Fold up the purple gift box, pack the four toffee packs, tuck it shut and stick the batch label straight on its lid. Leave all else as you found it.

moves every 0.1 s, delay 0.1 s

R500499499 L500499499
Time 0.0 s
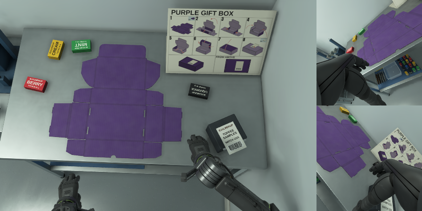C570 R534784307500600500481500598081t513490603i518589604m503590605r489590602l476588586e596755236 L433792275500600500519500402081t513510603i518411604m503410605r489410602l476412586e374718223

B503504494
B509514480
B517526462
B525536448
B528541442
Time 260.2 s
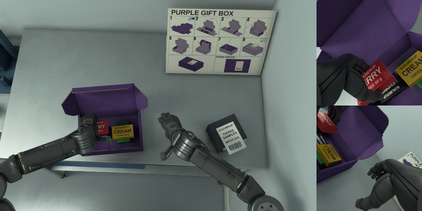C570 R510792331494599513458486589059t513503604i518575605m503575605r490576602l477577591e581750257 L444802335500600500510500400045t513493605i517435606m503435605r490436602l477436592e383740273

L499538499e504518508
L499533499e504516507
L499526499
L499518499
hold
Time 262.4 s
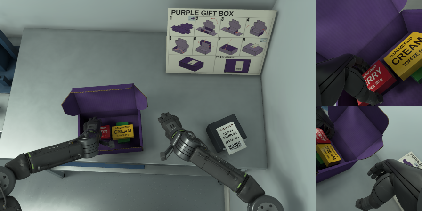C570 R510792331494599513458486589059t513503604i518575605m503575605r490576602l477577591e581750257 L444817335500600500510500400060t513497605i517425606m504426605r489424602l477425591e384746275

Lt500499500l501500500
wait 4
L497500499
hold
hold
hold
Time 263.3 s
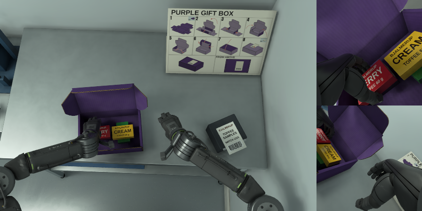C570 R510792331494599513458486589059t513503604i518575605m503575605r490576602l477577591e581750257 L443817335500600500510500400059t513497605i517425606m504426605r490424602l478425591e384746275

hold
R498495514500496506500t500504500i500497500m500498500r500497500l500498501 L499481499t500498500m500502501r500503500l499503500
R497491530499492512500t500506500m500499500r500495500l500496501 L499462499t500495500i500503500m500504501r500505500
R496487543499488517500t501514500i500492500m500496500 L495446497501501499500m500504500e490475487
R496486549500487520500t500503500i500498500m500499500 L489440495502503497500e481473481
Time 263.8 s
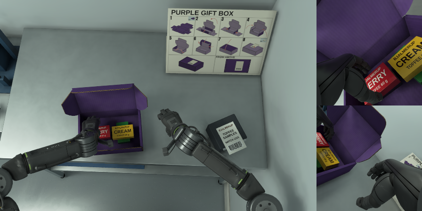C570 R509790338485598510453484587050t513509604i518571605m503573605r490572602l477573592e579750259 L443809335500600500510500400053t513493605i517427606m504429606r490428602l477428591e382742274

R496484552501487521500t500499500m500498500 L477441490505506494500t500499500i500499500e464477471
R496484553501488522500 L464445485507509490500t500495500i500501500m500502500
R495484553501488522500 L452450481509512487500t499500500m499500500
R492485551501488521500 L444454480510514485500t500498500i500500499
R481488544501489519500 L438460486510516485500t500502500i500501500m500499500
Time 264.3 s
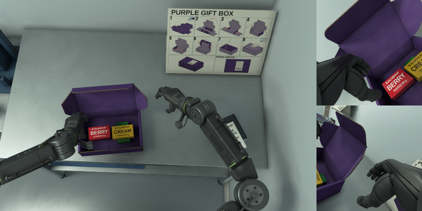C570 R507784358457590504445470578050t513509604i518571605m503571605r490571602l477573592e570757272 L430788331513599509498509400049t513491605i517428606m503430605r490429602l477428591e363738258

R470492534501492515500 L435466495509517485500i500501500e446523445
R461496522501495510500 L432475508507519487500
R459499512 L433483521506520488500
R469500505e482498511 L442491534507521488500
Re490497506 L454498544508520487500
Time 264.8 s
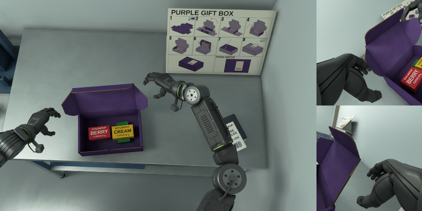C570 R493782368446584501443463573050t513508604i518571605m503571605r490571602l477573592e558761282 L406779334533594511476519405050t513492605i517429606m504430605r490429602l477428591e347748243

L471504553510519486500
L488509557510517486500
R500499498 L508512553509514488500
L525511544507510490500
L538508531505506494500
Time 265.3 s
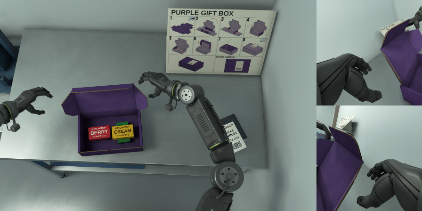C570 R491782368445584501444462573050t513508604i518571605m503571605r490571602l477573592e557760282 L401781355551585511460535415050t513492605i517429606m504430605r490429602l477428591e356760258

L542505519e526507526
L533503509e517501516
L520501504e511499510
Le506499505
hold
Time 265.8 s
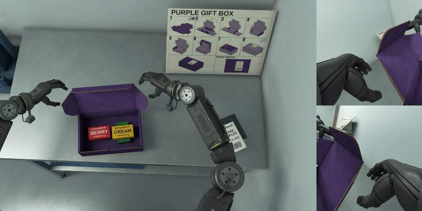C570 R492782368445584501444462573050t513508604i518571605m503571605r490571602l477573592e557761282 L413782360553584511458538417050t513492605i517429606m504430605r490429602l477428591e362761265

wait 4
L501499498
R499499499
hold
hold
hold
R492499496 L509499498
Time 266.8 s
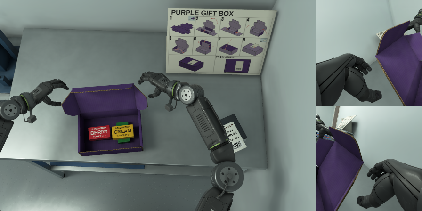C570 R491782368445584501444462573050t513508604i518571605m503571605r490571602l477573592e557760282 L413782360553584511459538417050t513492605i517429606m504430605r490429602l477428591e362761265

R483499494 L517499497
R478499491 L523498496501501500500
R477498490 L525498495
R478498488501500500500 L523497492
R481497486 L521497490
